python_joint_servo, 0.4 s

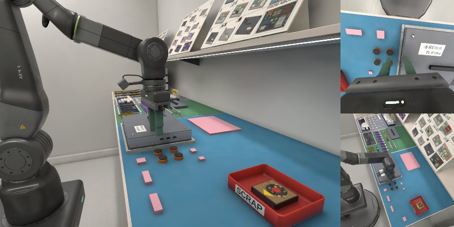R joints -2 13 97 0 70 -9, 430 -48 70, 0 1 -100, -20 98 1, 36. Torso joints 257. Base. Camera 321 -582 256, 27 93 -24, 96 -29 -3
arm.servo_j([-0.043, 0.223, 1.701, 0.008, 1.217, -0.160])
arm.gripper.move(0.036)
torso.move(0.257)
base.move(0.000, 0.000, 0.000)

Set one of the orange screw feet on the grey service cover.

arm.servo_j([0.030, 0.257, 1.734, 0.005, 1.152, -0.782])
